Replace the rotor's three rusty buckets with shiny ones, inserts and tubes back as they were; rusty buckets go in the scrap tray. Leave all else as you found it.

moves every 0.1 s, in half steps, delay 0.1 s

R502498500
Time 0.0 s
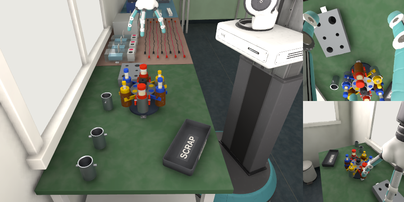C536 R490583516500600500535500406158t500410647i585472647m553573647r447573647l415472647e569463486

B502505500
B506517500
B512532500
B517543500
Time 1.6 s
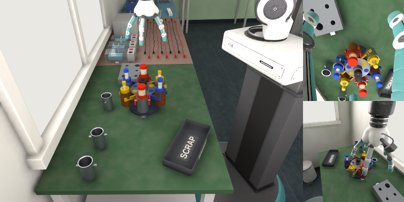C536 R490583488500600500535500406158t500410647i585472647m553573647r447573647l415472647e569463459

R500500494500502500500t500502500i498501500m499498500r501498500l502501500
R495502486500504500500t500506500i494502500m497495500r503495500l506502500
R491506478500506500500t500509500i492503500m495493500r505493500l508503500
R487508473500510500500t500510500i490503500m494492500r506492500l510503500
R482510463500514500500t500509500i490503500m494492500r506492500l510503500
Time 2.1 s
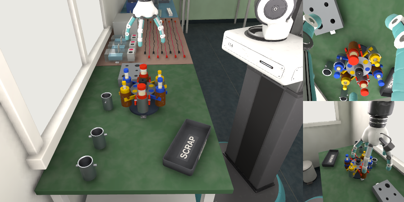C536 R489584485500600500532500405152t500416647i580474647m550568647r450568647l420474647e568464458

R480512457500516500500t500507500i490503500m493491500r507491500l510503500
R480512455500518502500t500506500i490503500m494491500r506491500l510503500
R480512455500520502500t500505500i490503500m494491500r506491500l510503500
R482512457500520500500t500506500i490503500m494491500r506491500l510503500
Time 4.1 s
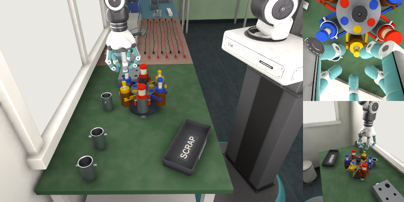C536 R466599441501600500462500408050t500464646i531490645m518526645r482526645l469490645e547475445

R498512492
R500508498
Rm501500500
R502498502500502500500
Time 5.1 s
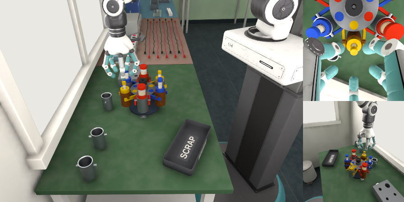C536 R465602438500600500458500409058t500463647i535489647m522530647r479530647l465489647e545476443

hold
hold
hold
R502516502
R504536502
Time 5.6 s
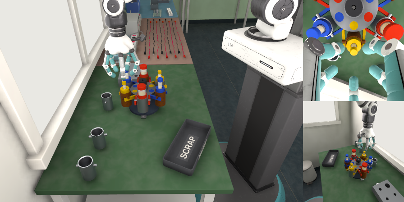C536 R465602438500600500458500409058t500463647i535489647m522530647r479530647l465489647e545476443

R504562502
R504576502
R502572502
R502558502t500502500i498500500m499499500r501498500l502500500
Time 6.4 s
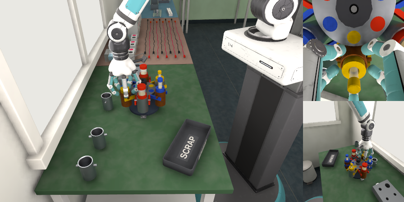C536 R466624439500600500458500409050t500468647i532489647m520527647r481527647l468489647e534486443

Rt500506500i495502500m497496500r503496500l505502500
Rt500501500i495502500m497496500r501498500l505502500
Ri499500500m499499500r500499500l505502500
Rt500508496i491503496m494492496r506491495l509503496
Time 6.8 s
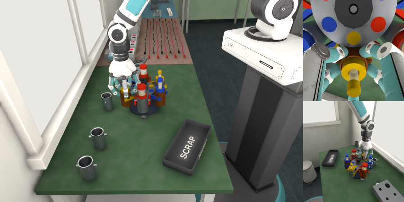C536 R466625439500600500458500409043t500472648i528491647m518524647r482524647l473491647e534487443

Rt500521490i475508486m485479486r516478486l524508486
Rt500531482i462512473m477468473r524467473l537512473
Rt500532480i460512470m475466470r525465470l539512470
Rr525466470l538512471
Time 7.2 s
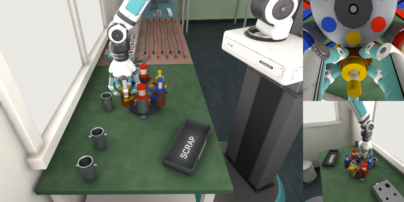C536 R466625438500600500458500409039t500474646i527492646m517522646r483522646l475492646e534487443

R502494502r525467471l537512472
R502480502t500530481
R502460502
R502434500
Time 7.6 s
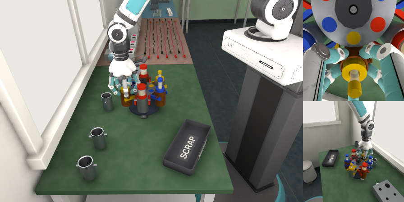C536 R466624439500600500458500409038t500474646i527492646m517522646r484522646l475492646e535486443

R502412500
R504400498
R508398496
R521400483
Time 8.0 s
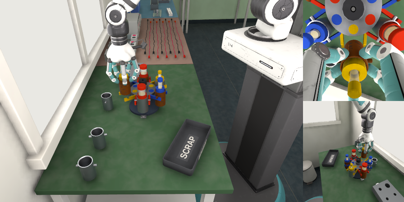C536 R466607438500600500458500409038t500474646i526492646m517522646r484522646l475492646e544478443

R536408468
R555430451
R569456440500502500500
R577486434
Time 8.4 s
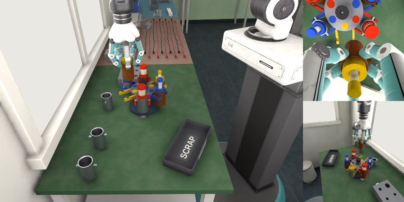C536 R473588432500600500458500409038t500474646i526492646m517522646r484522646l475492646e557468442

R578506432498502498500
R578520432498502498500i460511471r526468471l537511472
R579526434
R577530434500502500500
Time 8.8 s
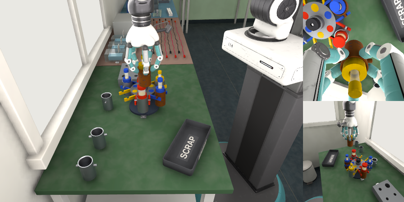C536 R490588417500600500456500410038t500474646i527492646m517522646r484522646l475492646e568463438

R577532434
R577532436
R575532436498502498500
R575536436
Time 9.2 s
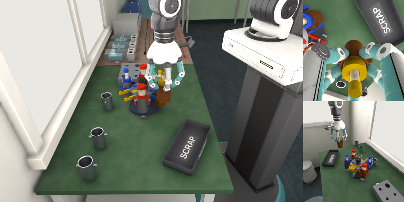C536 R506596402500600501455501410038t500474646i527492646m517522646r484522646l476492646e573462433

R573542440
R565550446498502500500m474467470
R552558457
R533552474
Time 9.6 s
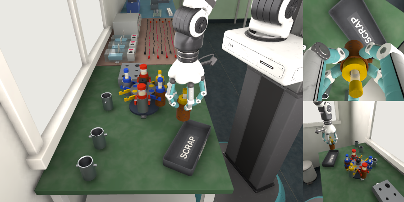C536 R522606388500600500454500411038t500474646i527492646m517522646r484522646l476492646e573464426

R515540489
R506520498
hold
hold
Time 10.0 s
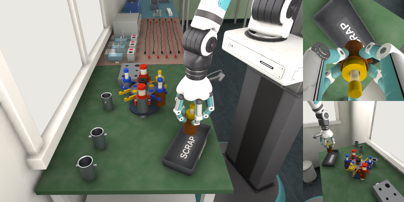C536 R526615384500600500454500411038t500474646i527492646m517522646r484522646l476492646e569467420

hold
hold
hold
R498498504
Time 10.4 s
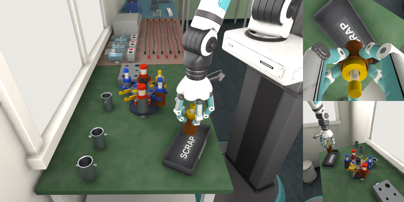C536 R526615384500600500454500411038t500474646i527492646m517522646r484522646l476492646e569467420

Ri460510470m473467470r527468471
hold
hold
R502512502
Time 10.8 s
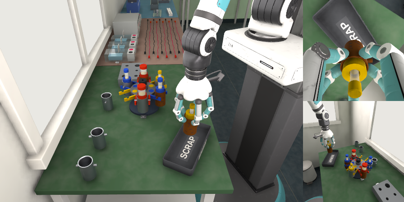C536 R526615384500600500454500411038t500474646i526492646m517522646r484523646l476492646e569467420

R502532504
R502554504
R502566502
R502562502498500498500
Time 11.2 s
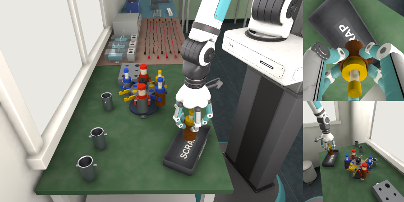C536 R526624384500600500454500411038t500474646i526492646m517522646r484523646l476492646e564470417

R502548504
R500534504
R502524504t501523487i467508479m478474479r522475480l530508481
R502512502t500508497i488503495m492490495r508490495l511503495
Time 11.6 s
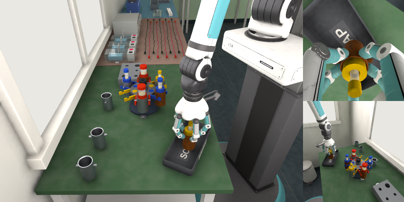C536 R526635384501600499454500411038t500474646i527492646m517522646r484523646l475492646e556478410

Rt500499500i500500501m500500501r500500501l500500501
Ri501500500m500501500r500501500l499500500
Rr500501500
Rt500500499i500500499m500500499r500500499l500500499
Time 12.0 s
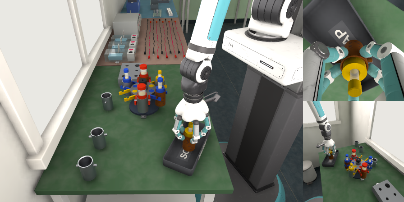C536 R526635384501600499454500411043t500472647i529491647m519524647r483524647l473492646e556478410

Rt500498499i502499499m501502499r499502499l498499499
Rt500494500i505498500m503505500r497504500l494498500
Rt500493500i505498500m503506500r496505500l492497500
Rt500495500i503498500m502503500r497503500l495498500
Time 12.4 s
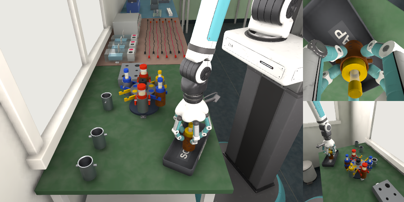C536 R526635384501600499454500411052t500467646i533490646m521528646r481527647l469490646e556478410

Rt500498500m500501500r499501500l498499500
Rm499499500
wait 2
R500490502
R502480502502500502500t500501500i499501500m499499500r501499500
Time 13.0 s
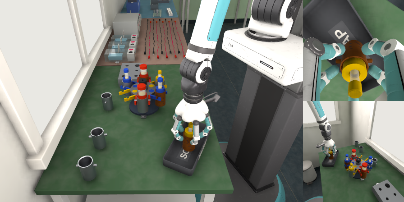C536 R526635384501600499454500411054t500465646i534489646m521528646r479529646l467489646e556478410

R502474502t500504500i496502500m497496500r503496500l503501500
R502478502l503501500
R500486502t500504500i496501500m497496500r503496500l503501500
Rt500504500i496501500m497496500r503496500l503501500
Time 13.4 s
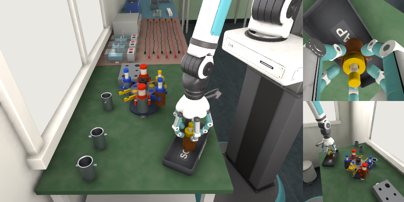C536 R526631384500600500454500411048t500468646i531490646m519526646r481526647l469490646e559476412

R502498502t500504500i496501500m497496500r503496500l503501500
Rt500504500i496501500m497496500r503496500l503501501
Rt500504500i496501500m497496500r503496500l503501501
Rt500504500i496501500m497496500r503496500l504501500
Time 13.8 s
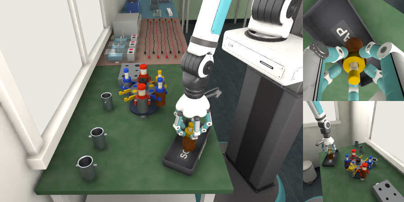C536 R526630384500600500454500411038t500472646i527491646m516521647r484522647l472491646e559475412

Rt500504500i496501500m497496500r503496500l505502500
Rt500499500i496502500m500500499r500500499l505502500
Ri501500500m500500499r500500499l505501500
Rt500502499i498501499m498497498r502497498l501500499
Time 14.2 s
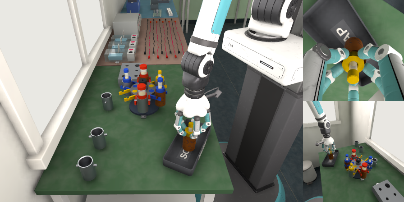C536 R526630384500600500454500411035t500474647i524492647m514520647r485520647l476492647e559475412

Rt500514495i482506491m488483491r512483491l517505491
Rt500524487i468510480m480472479r520472479l530510480
R500496502
R500478502r519475480
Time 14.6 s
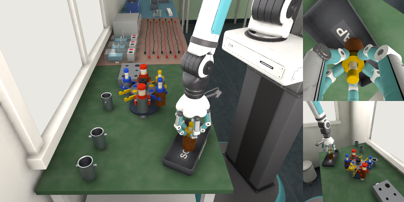C536 R526631384500600500454500411030t500476646i523493646m513518646r486518646l478492646e559475412

R500456502m482475480l528511481
R502432502i471508481
R502412504t500523487i469509479m481473478r520473478l529511480
R498398502t500526484i466510475m478470474r522470474l532512476
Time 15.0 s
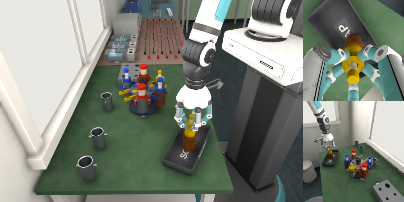C536 R526620384500600500454500411030t500476646i523493646m513518646r487518646l478492646e564470416

R492394500t500528482i463511471m477468470r524468470l535513472
R476396493500502500500t500529480i461511469m476467468r524467468l537514470
R457404486500504500500t500529481i461510470
R433426480500504500500r524466468
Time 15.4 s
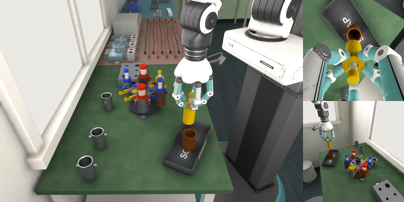C536 R523597383500600500453500412029t500477646i522494646m513518646r487518646l479492646e577462428

R413450475500504500500
R398478469500504500500
R394500470500504500500
R396514469500504500500
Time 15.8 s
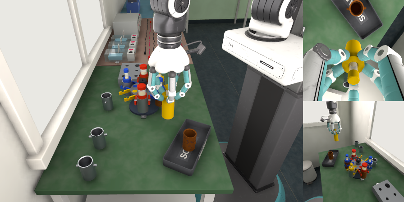C536 R500589376500600500450500413029t500477646i522494646m513518646r487518646l479492646e568467424

R398522469500504500500
R400528469500504502500
R400530469498504502500
R402530471498504502500i461509470m476466468r523466468l536514471
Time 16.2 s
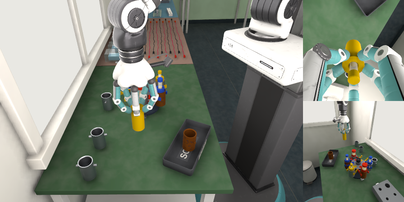C536 R478595368501600500447501415029t500477646i522494646m513518646r487518646l479492646e551479415

R400528471500504502500
R400528469500504502500
R402530469498504502500
R410530473498504502500
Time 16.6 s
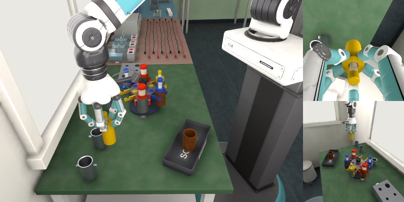C536 R459601362501600501445501416029t500476646i522494646m513518646r487518646l478492646e540492410

R419528474
R437526481
R459526488
R480516495498502502500
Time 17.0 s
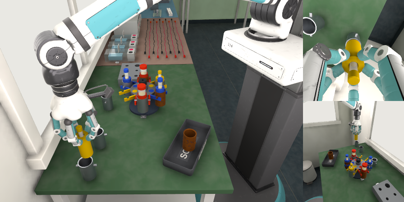C536 R442609357501600500444501417029t500476646i522494646m513518646r487518646l478492646e527518405

Rl536515471
R500496502
hold
R500498502
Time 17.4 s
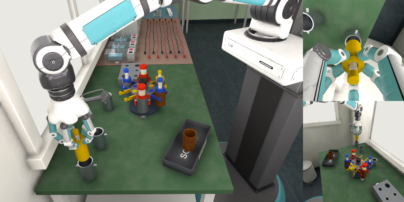C536 R441610356500600500443500418029t500476646i522494646m513518646r487518646l478493646e527519405

R500508502
R500520502500502500500
R500530502
R500534504500502498500
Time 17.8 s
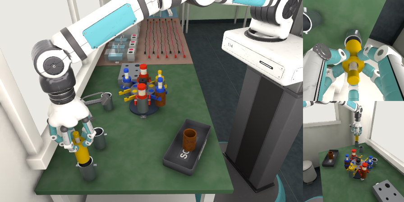C536 R441613356500600500443500418029t500476646i522494646m513518646r487518646l478493646e526521405

R502540504
R502550504500502500500
R502554502i461508470r523465467l535515472
R502552502
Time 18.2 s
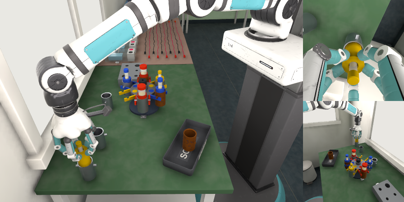C536 R441625356501600500442501419029t500476646i522493646m513518646r487518646l478493646e524530404

R502540502
R502528504t500527484i464509475m478469472r522468472l533514476
R502514504t500513494i482504491m489484490r511484490l516507491
Rt500499500i499500500m500499500r501500500l501500500
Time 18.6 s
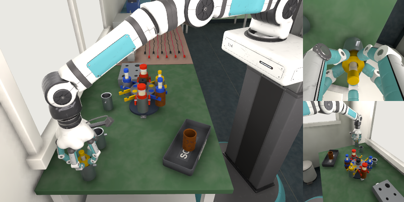C536 R441632356501600500442501419029t500476646i522493646m513518646r487518646l478493646e524534404

R502500502i501500500m500501500r500501500l499500500
hold
Rt500500499i500500499m500500499r500500499l500500499
Rt500499499i501499499m501501499r499501499l499500499
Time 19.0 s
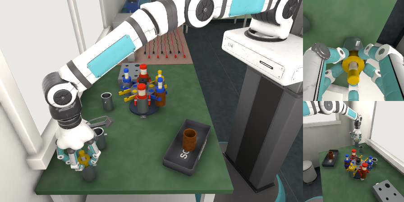C536 R441632356501600500442501419034t500474646i525493647m514520647r486520647l476492646e524534404

Rt500495500i505498500m504505500r496505500l494499500
Rt500489500i510496500m507510500r493510500l489497500
hold
Rt500495500i506498500m504506500r496505500
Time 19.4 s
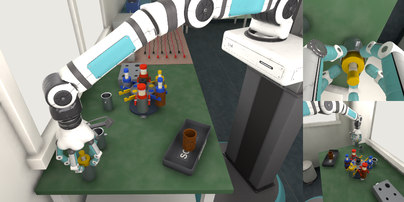C536 R441632356501600500442501419049t500467646i531490646m519526646r481526646l470490646e524535404

Rl498499500
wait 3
Rl500500501
R502496504
hold
Rt500500501
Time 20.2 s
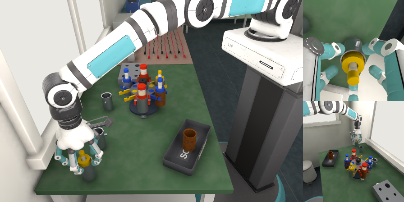C536 R441632356501600500442501419056t500464646i535489646m521529646r479529646l465489647e524534404

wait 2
R504506504
R504514504t500502500i499500500m499499500r501499500l502501500
R504518504500500502500t500506500i496501500m497496500r503497500l505502500
R504516504l505502500
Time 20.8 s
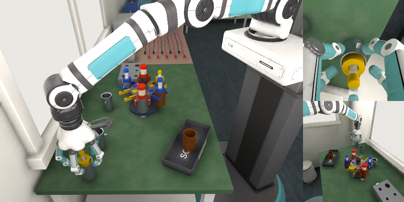C536 R441634357501600500442501419056t500464647i534489646m521529646r479529646l466489647e524535404

R502508504t500506500i496501500m497496500r503497500l505502500
R502502504t500506500i496501500m497496500r502496500l505502500
Rt500506500i496501500m497496500r502496500l505502500
Rt500501500i496501500m501500500r502496500l506502500
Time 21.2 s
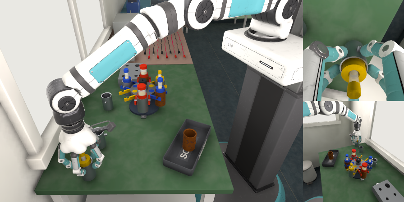C536 R441636357500600500442500419045t500471647i530490646m518525647r482525646l472491647e524536404

Ri496501500r500501500l501500499
Ri496501500m500500499
Rt500514494i485505493m489485493r509486493l518505491
Rt500525487i472509483m480474483r519474483l532510481
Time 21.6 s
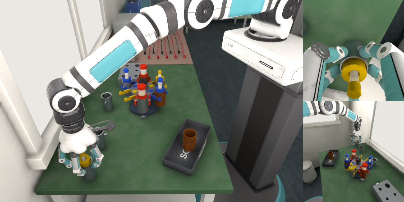C536 R441636357500600500442500419045t500471647i527491647m519525647r482525647l472491647e524535404

Rt500531481i463512473m476467473r524466472l541513470
Rt500525486i470509481m480473480r520472480l535511478
R502494502t500523488i473508484m481476483r518475483l532509481
R502480502
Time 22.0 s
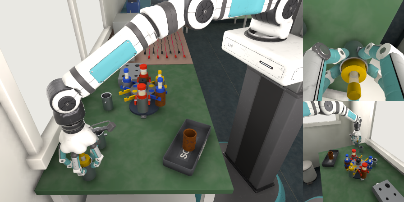C536 R441636357500600500442500419039t500474646i525492645m517523646r484523646l474493646e524535404

R502458502
R502430506500502500500t500524487i471508482m479474481r519473481l534509479
R505410512500508500500t500527484i468509478m477472477r521470477l537510475
R510406532500516500500t500530482i465510475m475469474r523467473l540511471
